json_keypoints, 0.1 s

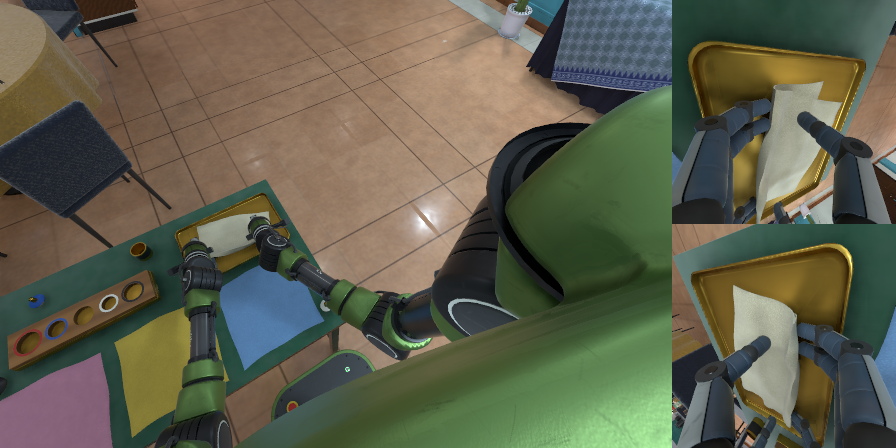R 610 -75 35, 47 -1 -88, -88 1 -47, 28, tips 0 -23 145, 12 22 147, -12 22 146. L 631 108 35, 47 -1 -88, 88 -1 47, 29, tips 0 23 146, 12 -22 147, -12 -22 146. Base. Head -32 60. Camera 90 -35 902, 42 -27 -87, -53 -85 0
{"right": {"points": [553.6, -74.1, 141.3, 631.0, -75.0, 46.4, 588.4, -74.4, 23.9], "thumb": [0.0, -23.3, 145.4], "index": [11.5, 22.0, 146.6], "middle": [-11.5, 22.0, 146.4]}, "left": {"points": [575.6, 108.3, 141.5, 653.1, 107.2, 46.7, 609.9, 107.9, 23.9], "thumb": [0.0, 23.5, 145.7], "index": [11.5, -22.5, 146.9], "middle": [-11.5, -22.4, 146.5]}, "base": [0.0, 0.0, 0.000], "head": [-0.559, 1.047]}

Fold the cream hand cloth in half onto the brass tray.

{"right": {"points": [553.6, -74.1, 144.6, 624.8, -75.2, 45.0, 580.7, -74.6, 25.2], "thumb": [0.0, -23.4, 145.4], "index": [11.5, 22.9, 146.6], "middle": [-11.5, 22.7, 146.6]}, "left": {"points": [575.1, 107.6, 144.5, 647.0, 107.0, 45.4, 602.2, 107.8, 25.1], "thumb": [0.0, 24.0, 145.3], "index": [11.5, -22.9, 146.7], "middle": [-11.5, -22.7, 146.6]}, "base": [0.0, -0.1, 0.000], "head": [-0.557, 1.047]}
